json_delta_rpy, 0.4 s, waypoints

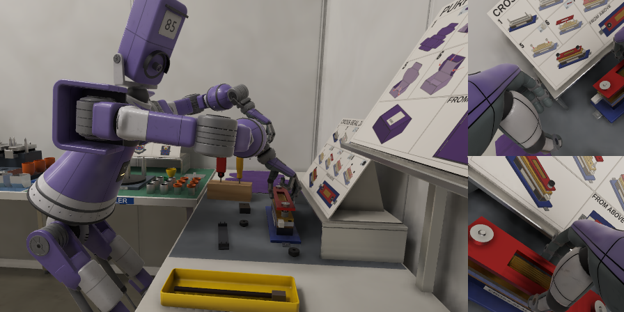R 576 44 101, -1 -1 -100, 100 1 -1, 51, tips 16 13 124, 24 78 125, 6 78 125, -10 43 56. L 504 277 261, 0 0 -100, -99 17 0, 41, tips 15 -19 125, 24 -75 125, 6 -75 125, -10 -40 66. Base. Camera 460 -887 382, -6 99 -16, 100 6 2

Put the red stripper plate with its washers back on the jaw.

{"right": {"position": {"x": 0.3, "y": -0.2, "z": -9.5}, "grip": 0.37, "thumb": {"thumb_x": 0.7, "thumb_y": 23.1, "thumb_z": -3.7}, "index": {"index_x": -1.0, "index_y": -11.0, "index_z": -1.8}, "middle": {"middle_x": -0.3, "middle_y": -12.0, "middle_z": -2.9}, "ring": {"ring_x": 0.0, "ring_y": 0.0, "ring_z": -0.1}}, "left": {"position": {"x": -0.1, "y": 0.0, "z": 0.1}, "thumb": {"thumb_x": 0.0, "thumb_y": -0.5, "thumb_z": -0.5}, "index": {"index_x": 0.0, "index_y": -0.4, "index_z": 0.0}, "middle": {"middle_x": 0.0, "middle_y": 0.4, "middle_z": -0.5}, "ring": {"ring_x": 0.0, "ring_y": 0.0, "ring_z": -0.3}}}
